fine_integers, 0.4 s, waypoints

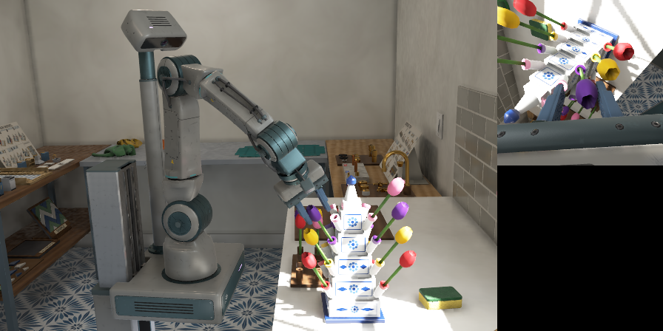R 416 -120 1216, 35 41 -85, -78 -37 -50, 44. Base. Camera 477 -1297 1608, -18 96 -23, 98 17 -4
41609,-12043,121584,-22243,13153,-1291,4364,0,0,0

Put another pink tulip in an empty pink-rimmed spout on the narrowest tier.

40853,-12615,123170,-22253,13168,-1283,4364,2,1,2
